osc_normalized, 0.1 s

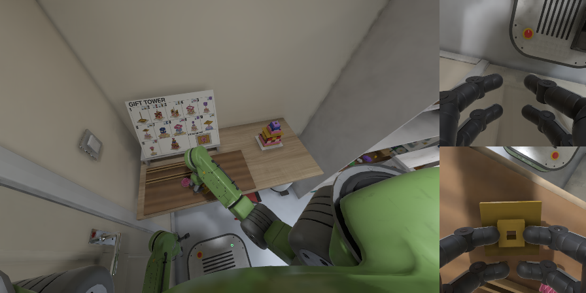R 407 -6 907, 0 0 -100, -47 88 0, 20, tips 19 -19 131, 18 17 131, -18 11 128, -18 -11 129. L 195 191 690, 0 0 -100, -98 -20 0, 21, tips 18 18 146, 18 -18 147, -18 -18 147, -18 18 147. Base. Head -14 53. Camera 103 -17 1622, 58 -14 -80, -24 -97 0

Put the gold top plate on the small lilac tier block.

[0.053, -0.070, 0.045, 0.000, 0.000, -0.084, 0.93, 0.000, 0.000, 0.000, 0.000, -0.007, -0.001, 0.000, -0.010, -0.005, 0.000, 0.011, -0.005, 0.000, 0.000, 0.000, 0.000, 0.000, 0.000, 0.67, 0.000, 0.000, 0.000, 0.000, 0.000, 0.000, 0.000, 0.000, 0.000, 0.000, 0.000, 0.000, 0.000, 0.000, 0.000, 0.000, 0.000]
